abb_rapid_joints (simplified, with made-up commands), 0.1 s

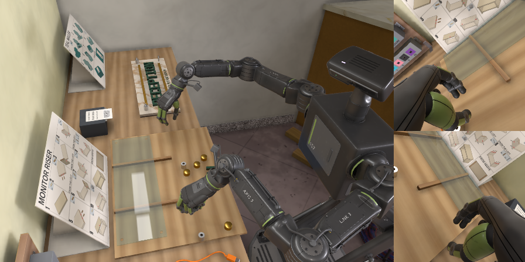R joints 84 65 -75 75 99 -64 -22, 562 -420 96, -2 2 -100, 87 49 -1, 32, tips 15 23 125, 23 71 126, 7 71 125, -10 40 66, -21 39 60. L joints 83 27 -76 98 52 -86 67, 555 53 101, 0 -3 -100, -100 0 0, 28, tips 15 -25 125, 24 -69 126, 7 -68 126, -10 -40 66, -21 -39 59. Torso joints 330. Base. Camera 688 694 984, -16 -74 -65, -98 20 1
T_ROB_R: MoveAbsJ [83.9,65.1,-75.2,74.7,98.8,-64.5,-22.1], v10, fine, tool0;
T_ROB_R: g_MoveTo 32.5;
T_ROB_R: Set_thumb [14.6,23.2,124.5];
T_ROB_R: Set_index [23.3,70.8,125.7];
T_ROB_R: Set_middle [6.7,70.5,125.4];
T_ROB_R: Set_ring [-9.9,40.1,66.0];
T_ROB_R: Set_little [-21.1,39.0,59.6];
T_ROB_L: MoveAbsJ [82.8,27.4,-75.7,97.8,51.6,-85.5,67.4], v10, fine, tool0;
T_ROB_L: g_MoveTo 28.5;
T_ROB_L: Set_thumb [15.2,-25.2,124.6];
T_ROB_L: Set_index [24.1,-68.8,125.7];
T_ROB_L: Set_middle [6.7,-68.5,125.6];
T_ROB_L: Set_ring [-10.2,-40.1,65.9];
T_ROB_L: Set_little [-21.2,-39.2,59.4];
Set_torso [330.2];
Set_base [0.0,0.0,0.0];

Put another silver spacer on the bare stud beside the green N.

T_ROB_R: MoveAbsJ [83.9,65.0,-75.2,74.8,98.8,-64.5,-21.9], v200, fine, tool0;
T_ROB_R: g_MoveTo 32.3;
T_ROB_R: Set_thumb [14.8,23.1,124.5];
T_ROB_R: Set_middle [6.8,70.6,125.3];
T_ROB_R: Set_ring [-9.9,40.2,65.6];
T_ROB_R: Set_little [-21.3,39.4,59.2];
T_ROB_L: MoveAbsJ [82.8,27.4,-75.7,97.8,51.6,-85.5,67.3], v200, fine, tool0;
T_ROB_L: g_MoveTo 28.7;
T_ROB_L: Set_thumb [15.4,-25.3,124.6];
T_ROB_L: Set_index [24.0,-69.4,125.6];
T_ROB_L: Set_middle [6.7,-68.4,125.6];
T_ROB_L: Set_ring [-10.3,-40.3,65.4];
T_ROB_L: Set_little [-21.1,-39.3,59.0];
Set_base [-4.1,34.0,-0.1];
